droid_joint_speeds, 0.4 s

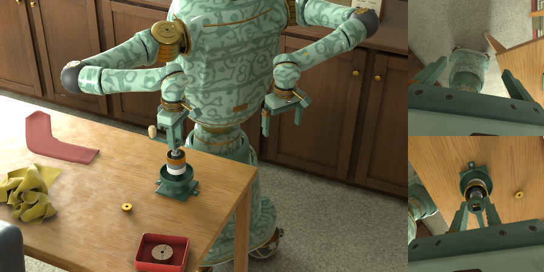R joints 79 84 -60 136 135 -120 58, 351 -345 178, 1 0 -100, 56 -83 0, 31. L joints 114 12 -105 110 125 -89 121, 397 1 139, -1 0 -100, 0 -100 0, 110. Torso joints 259. Camera 1687 -980 1268, -71 39 -59, 49 87 -1

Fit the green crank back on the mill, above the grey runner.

[-0.07, 0.02, -0.03, 0.01, -0.12, 0.10, -0.07, 0.83, 0.00, 0.00, 0.00, 0.00, 0.00, 0.00, 0.00, 0.00, 0.000]
